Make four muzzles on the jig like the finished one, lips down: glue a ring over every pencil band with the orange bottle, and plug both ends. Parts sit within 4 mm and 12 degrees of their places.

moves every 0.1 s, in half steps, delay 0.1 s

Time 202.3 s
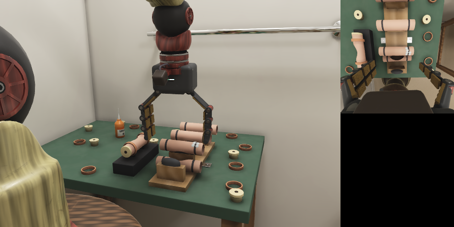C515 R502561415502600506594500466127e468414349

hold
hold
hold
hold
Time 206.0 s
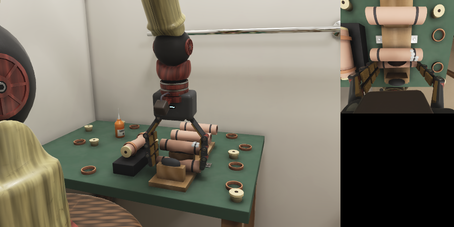C515 R501575416502600506594500466111e472421358

R494458490
R483444494502504499500
R469436502503506498500
R443434517505510497500
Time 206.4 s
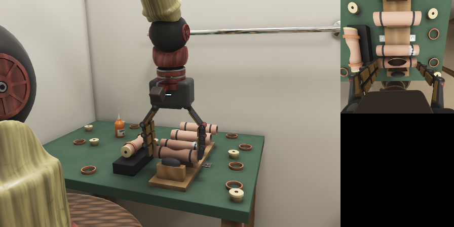C515 R499566415503600507594500465111e469416352

R421438532508516498500
R400450547510520497500
R387466557511522496500
R380482564511522496500
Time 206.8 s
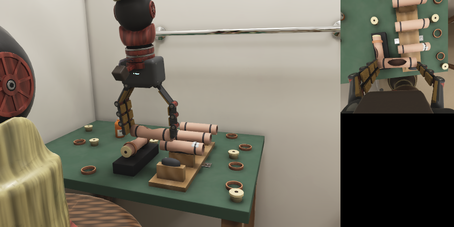C515 R482555422508599512589499454111e459411344

R380498564514522496500
R383518562514522496500
R391538555513524495500
R401562549510522494500
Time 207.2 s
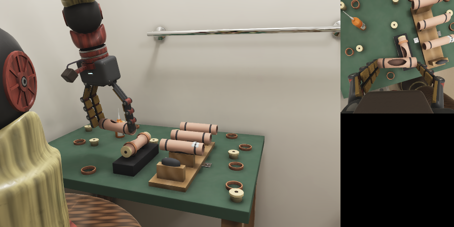C515 R459557435515597518580499440111e451413348

R416576542510520494500
R437576530510514497500
R457564521508510498500
R479544508504506500500
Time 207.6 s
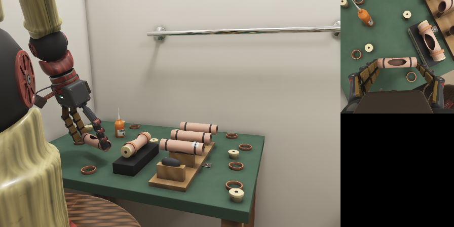C515 R443571443523595521571499430111e441423361

R492526502
hold
R502502499
hold
